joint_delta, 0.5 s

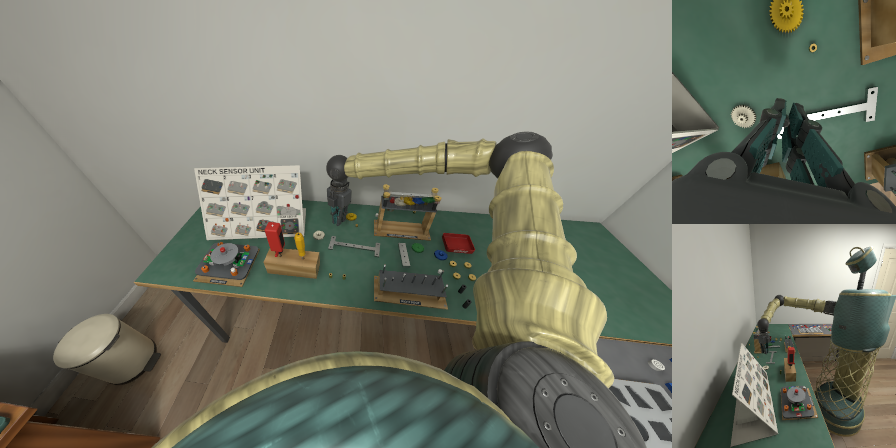R joints 102 55 65 103 -86 -74 -69, 736 -326 105, -2 -1 -100, -91 -42 2, 8. Torso joints 674. Base. Head -24 44. Camera 126 -35 726, 66 -30 -69, -41 -91 0

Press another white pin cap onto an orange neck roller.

R490380517473517509604492 T499 B500500500
